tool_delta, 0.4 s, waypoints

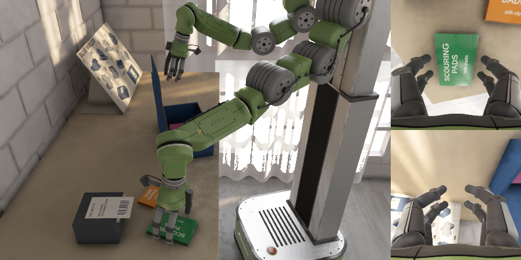R -109 614 1350, -30 95 -8, 24 0 -97, 34, tips 18 -25 146, 18 25 146, -18 25 147, -18 -24 147. L -72 725 657, -7 100 3, 37 -1 93, 95, tips 19 55 147, 18 -55 146, -18 -56 147, -18 55 146. Base. Camera 754, -1 55 84, 100 2 0

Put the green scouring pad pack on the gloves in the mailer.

R500500500500500500501t500500500i500500500m500500499r500500499 L500500513500501500468t500490500i500513500m500511500r500488500 B500500500
